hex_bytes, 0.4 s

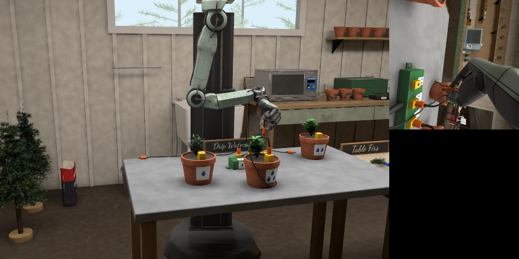R 344 360 1697, -47 58 -67, 78 -8 -62, 3, tips 20 40 148, 21 71 150, 8 54 76, -13 52 67. Base. Camera 543, 0 21 98, 100 0 0

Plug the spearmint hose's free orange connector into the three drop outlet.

9487C989E7F27CC7F4FFF800800800800800800800800800800800800800800800
